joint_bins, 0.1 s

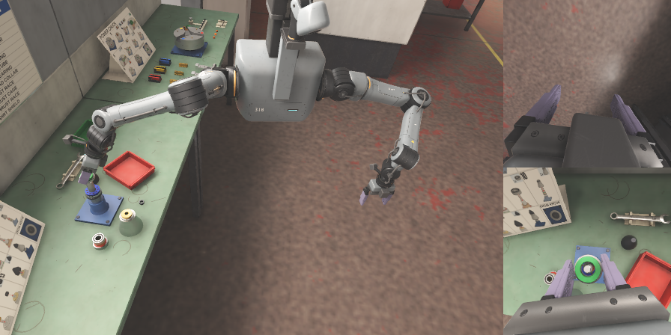R joints 117 8 108 110 36 2 54, 294 -713 1111, 2 -48 -88, -100 -5 0, 50. L joints -10 81 -11 119 -75 -18 116, 298 444 917, 0 0 -100, 0 -100 0, 94. Torso joints 499. Base. Camera 1147 -259 2043, -68 12 -72, 9 99 8

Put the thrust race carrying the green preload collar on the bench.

132 123 125 128 130 134 127 107 128 129 128 128 128 128 128 255 128 128 128 128
